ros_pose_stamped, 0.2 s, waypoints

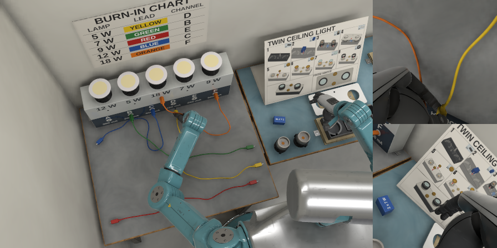R 443 -271 154, -8 0 -100, 100 0 -8, 96, tips 15 -12 123, 21 106 124, 4 106 125. L 627 234 53, 68 51 -52, 1 71 71, 1, tips 14 -36 124, 16 -58 126, 7 -45 62. Base. Camera 63 342 1445, 35 -9 -93, -27 -96 -1
right_pose: {position: {x: 0.4432, y: -0.2706, z: 0.1537}, orientation: {x: -0.707, y: -0.706, z: 0.026, w: 0.028}}
right_gripper: {position: 0.0960}
right_thumb: {thumb_x: 0.0150, thumb_y: -0.0120, thumb_z: 0.1231}
right_index: {index_x: 0.0212, index_y: 0.1056, index_z: 0.1243}
right_middle: {middle_x: 0.0040, middle_y: 0.1063, middle_z: 0.1253}
left_pose: {position: {x: 0.6271, y: 0.2337, z: 0.0531}, orientation: {x: 0.144, y: 0.861, z: 0.355, w: 0.335}}
left_gripper: {position: 0.0006}
left_thumb: {thumb_x: 0.0139, thumb_y: -0.0361, thumb_z: 0.1240}
left_index: {index_x: 0.0157, index_y: -0.0584, index_z: 0.1257}
left_middle: {middle_x: 0.0067, middle_y: -0.0451, middle_z: 0.0624}
base: {forward: 0.0000, left: 0.0000, turn_left: 0.000}

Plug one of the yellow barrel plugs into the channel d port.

right_pose: {position: {x: 0.4432, y: -0.2706, z: 0.1535}, orientation: {x: -0.707, y: -0.706, z: 0.026, w: 0.028}}
left_pose: {position: {x: 0.6319, y: 0.2344, z: 0.0512}, orientation: {x: 0.142, y: 0.861, z: 0.353, w: 0.336}}
left_gripper: {position: 0.0002}
left_thumb: {thumb_x: 0.0179, thumb_y: -0.0602, thumb_z: 0.1140}
left_index: {index_x: 0.0207, index_y: -0.0334, index_z: 0.1147}
left_middle: {middle_x: 0.0067, middle_y: -0.0452, middle_z: 0.0624}
base: {forward: -0.0001, left: 0.0000, turn_left: 0.000}
